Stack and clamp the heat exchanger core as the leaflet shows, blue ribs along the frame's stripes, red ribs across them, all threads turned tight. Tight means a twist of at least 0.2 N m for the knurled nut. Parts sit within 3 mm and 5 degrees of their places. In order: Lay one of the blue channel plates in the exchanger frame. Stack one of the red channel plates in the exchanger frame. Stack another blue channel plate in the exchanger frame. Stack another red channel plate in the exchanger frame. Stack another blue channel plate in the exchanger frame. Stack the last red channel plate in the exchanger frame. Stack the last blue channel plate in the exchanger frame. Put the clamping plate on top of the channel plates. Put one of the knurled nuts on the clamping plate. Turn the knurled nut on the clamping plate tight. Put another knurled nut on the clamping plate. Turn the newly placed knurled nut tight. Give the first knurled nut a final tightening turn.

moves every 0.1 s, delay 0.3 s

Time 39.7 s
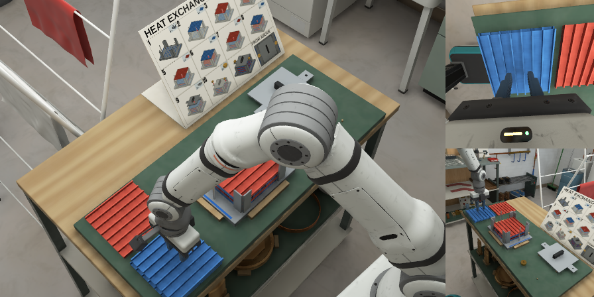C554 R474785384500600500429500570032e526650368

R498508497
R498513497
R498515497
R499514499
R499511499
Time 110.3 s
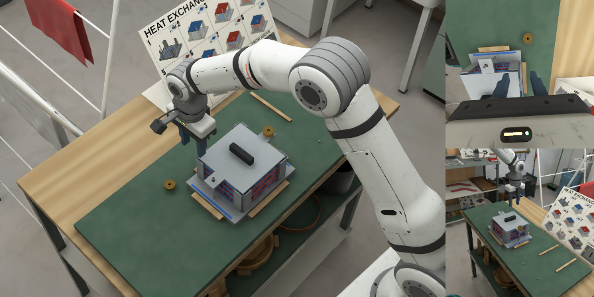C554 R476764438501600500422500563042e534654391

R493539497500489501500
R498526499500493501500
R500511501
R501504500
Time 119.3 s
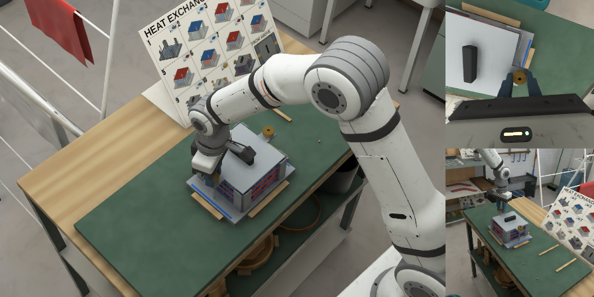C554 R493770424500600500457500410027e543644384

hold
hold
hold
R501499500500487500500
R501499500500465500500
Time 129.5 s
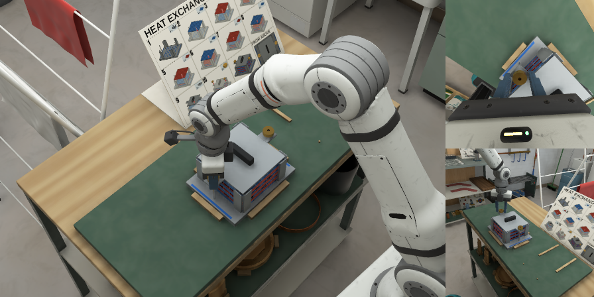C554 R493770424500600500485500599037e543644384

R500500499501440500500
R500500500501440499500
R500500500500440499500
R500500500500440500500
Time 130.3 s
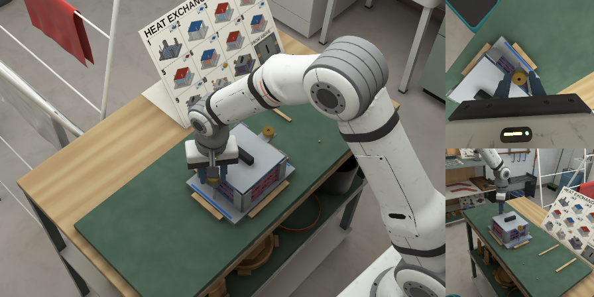C554 R493770424500600500406500466037e543644384

hold
hold
hold
R500499500500501500477
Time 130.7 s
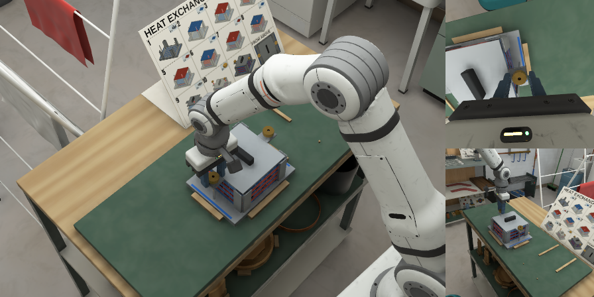C554 R493770424500600500422500437037e543644384

hold
hold
hold
R500500499
hold
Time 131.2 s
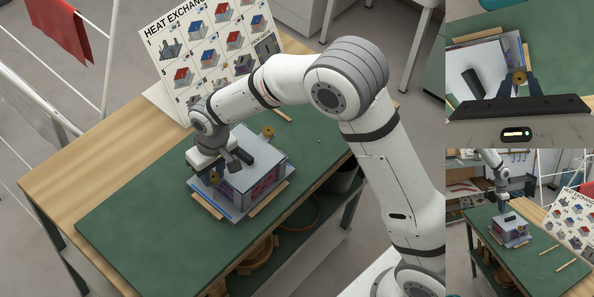C554 R493770424500600500422500438028e543644384

R500500499500512500500
R500500499500534500500
R500500499500552501500
R500500499500560501500
R500500499499561501500
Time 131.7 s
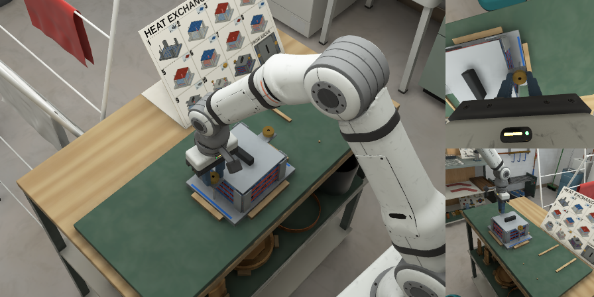C554 R493770424500600500419500441027e543644384

R499500499499561501500
R499500499499560501500
R499500499500560501500
R499500499500560501500
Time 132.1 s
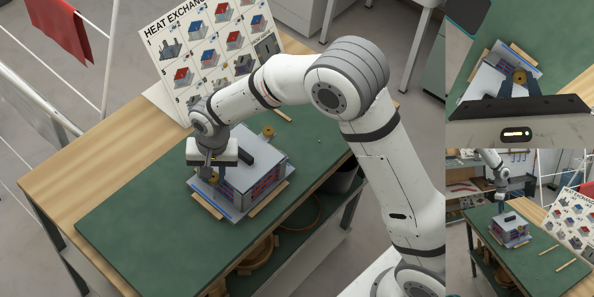C554 R493770424500600500401500513027e543644384

R499500499499561501500
R499500499499560501500
R499500499500560501500
R499500500500560500500
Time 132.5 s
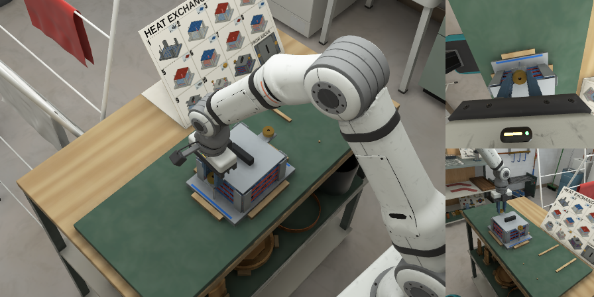C554 R493770424501600500452500588027e543644384

R499500500500561501500
R499500500500561501500
R499500500500560501500
R499500500499560501500
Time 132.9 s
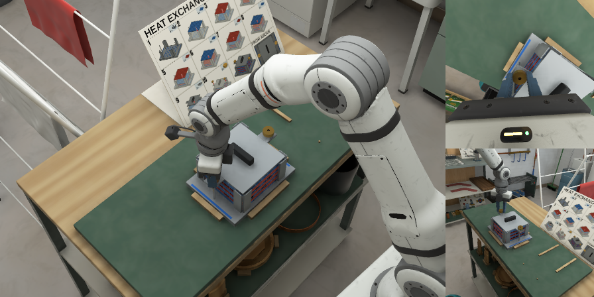C554 R493770424501600500523500597027e543644384

R499500500499560501500
R499500500500560501500
R499500500500560501500
R499500500500560501500
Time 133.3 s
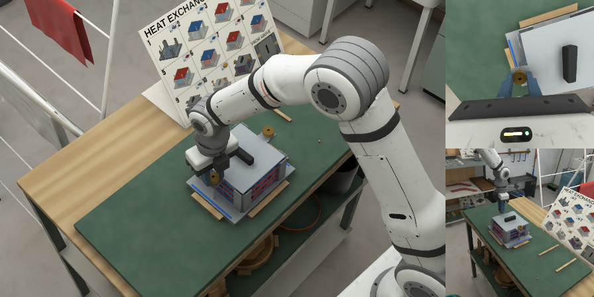C554 R493770424501600500587499548027e543644384

R499500500500560501500
R500500500500560501500
R500500500500560501500
R500500500500560501500
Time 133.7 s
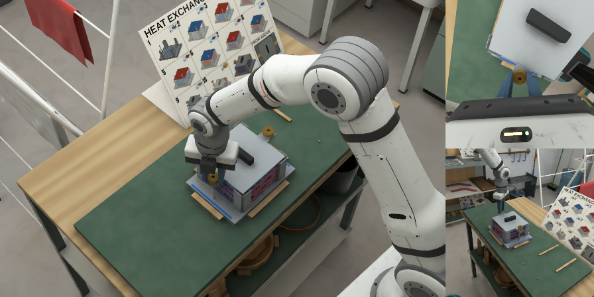C554 R493770424501600500591499458027e543644384

R500500500500560501500
R500500500500560501500
R500500500500560501500
R500500500500548501500
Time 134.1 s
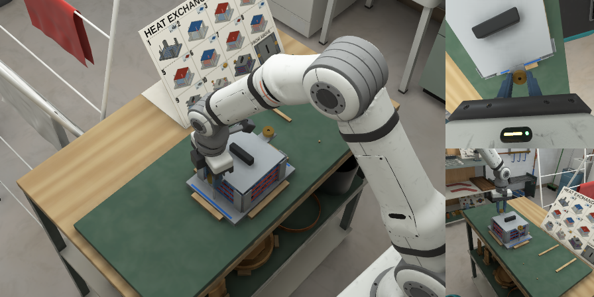C554 R493770424501600500530499405027e543644384

R500500500500526500500
hold
hold
hold
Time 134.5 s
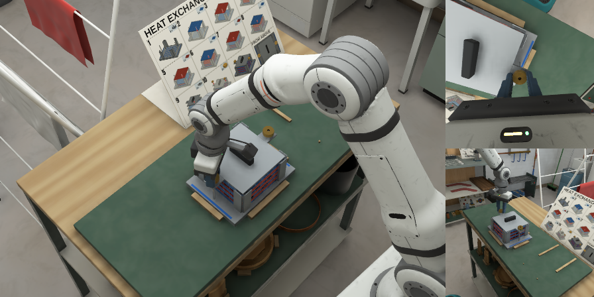C554 R493770424500600500460500409027e543644384

R500500499500500500510
R500500499500500500509
hold
hold
R500500500
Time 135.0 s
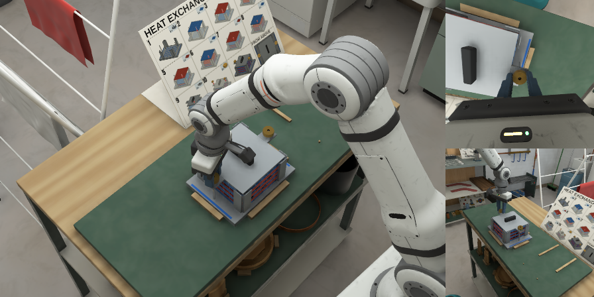C554 R493770424500600500457500410028e543644384

hold
R500500500500488500500
R500500500500466500500
R500500500501448500500
R500500500501441500500
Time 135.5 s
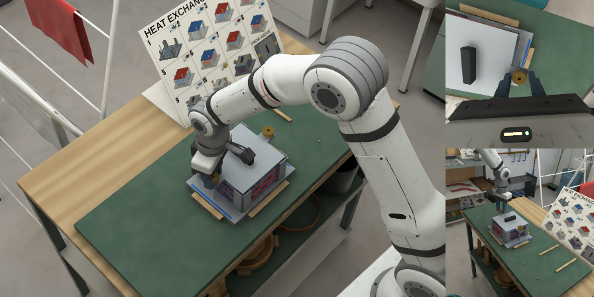C554 R493770423500600500457500410036e543644384

R500499500500440500500
R501499500500439499500
R501500500500440499500
R500500500500440500500
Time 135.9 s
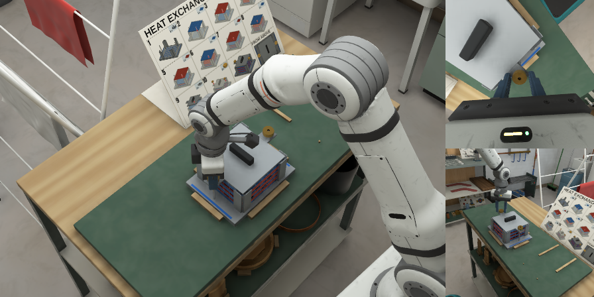C554 R493771423500600500526500404036e543644384

R500500500500440500500
R500500500500440500500
R500500500500440500500
R500500500500440500500
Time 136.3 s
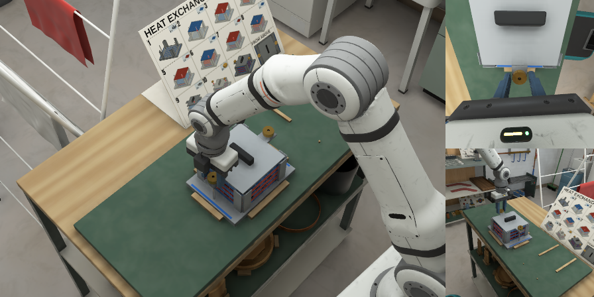C554 R493770424500600500589500455036e543644384

R500500500501440500500
R500499500501440500500
R500499499501440499500
R500500500500440499500
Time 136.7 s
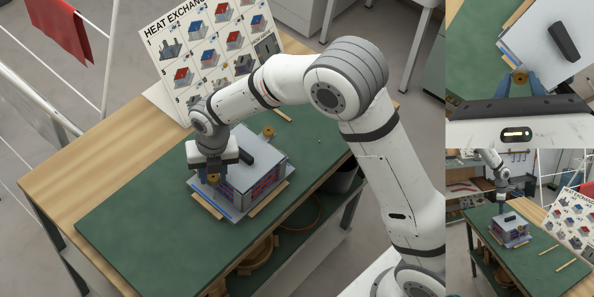C554 R493771424500600500593500536036e543644384

R500500500500440499500
R500500500500440500500
R501499500500440500500
R501500500500440500500
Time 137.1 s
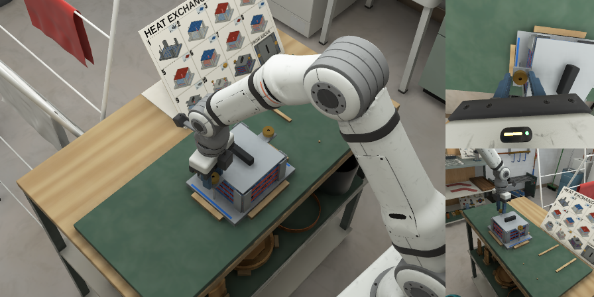C554 R493770423500600500536500593036e543644384

R500500500501440500500
R500500500501440500500
R500499500501440500500
R500500500500440500500
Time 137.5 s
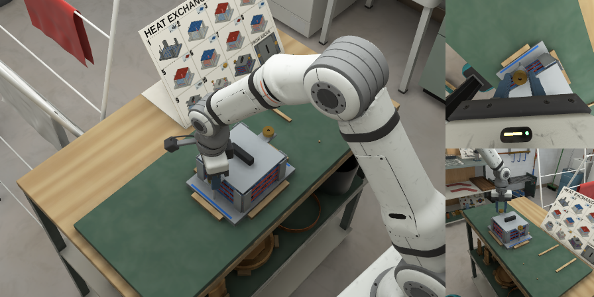C554 R493770424500600500456501590036e543644384

R500500500500440500500
R500500500500440499500
R500499500501440500500
R500500500501440500500
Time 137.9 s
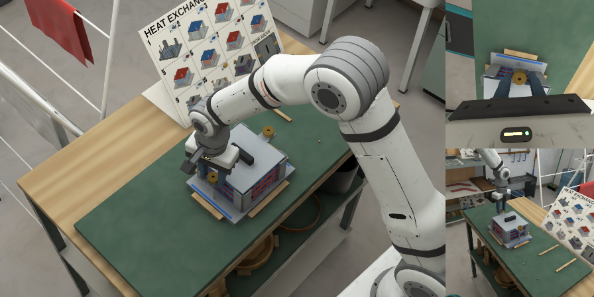C554 R493770424500600500404500527036e543644384

R500500500500452500500
R500500500500474500500
R500500500
hold
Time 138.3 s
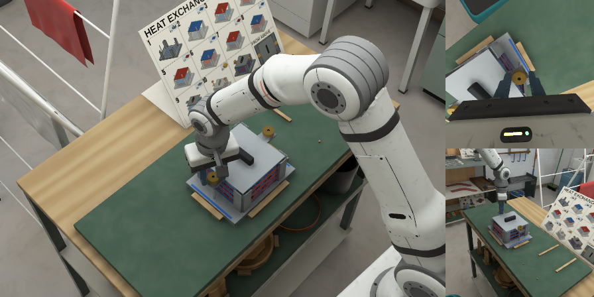C554 R493770424500600500415500448036e543644384

hold
R500500500500501500478
hold
hold
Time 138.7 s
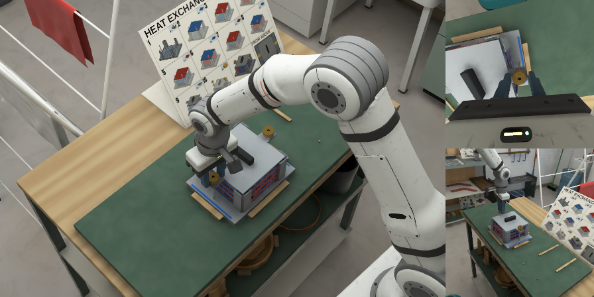C554 R493770424500600500422500437036e543644384

hold
R500499499
hold
R500499499500503500500
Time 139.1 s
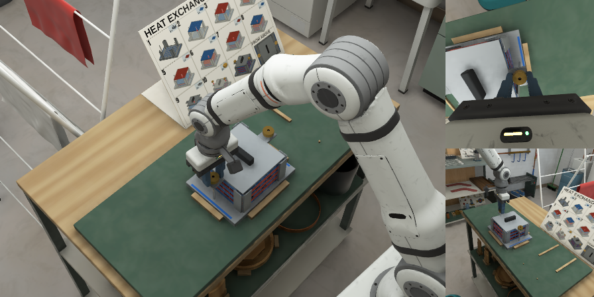C554 R493771424500600500422500438028e543644384

R500499499500523500500
R500499499500545500500
R500499499499557500500
R500499499499560500500
R500499499499561500500
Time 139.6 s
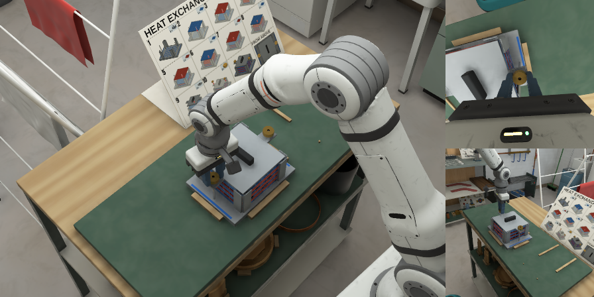C554 R493771424500600500416500446027e543644384

R499499499500561501500
R499499499500561501500
R499499499500561501500
R499499499499561501500
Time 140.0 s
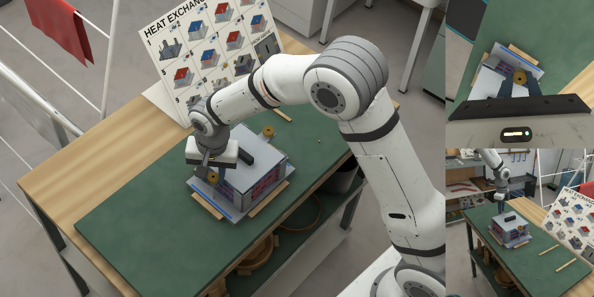C554 R493771424500600500403500523027e543644384

R499499499500560501500
R499499499500560501500
R499499499500561501500
R499499500500561501500
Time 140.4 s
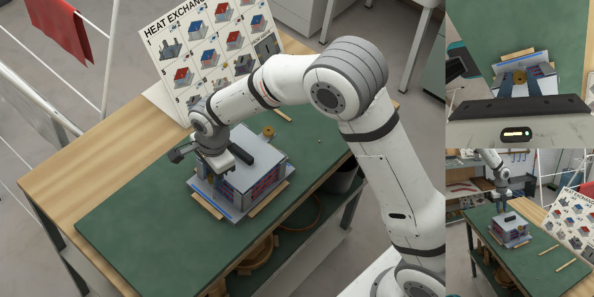C554 R493771424501600500462500592027e543644384

R499499500500561501500
R499499500500561501500
R499499500500560501500
R499499500500560501500
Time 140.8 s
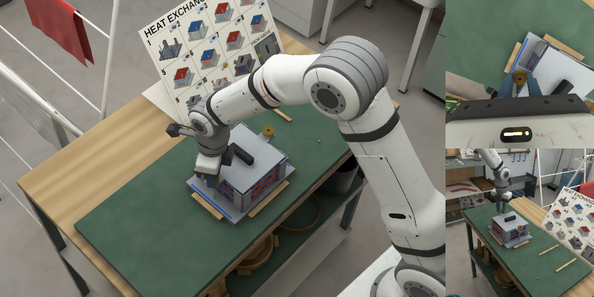C554 R493771424501600500533500595027e543644384

R499499500500560501500
R499499500500560501500
R499499500500560501500
R499499500500560501500
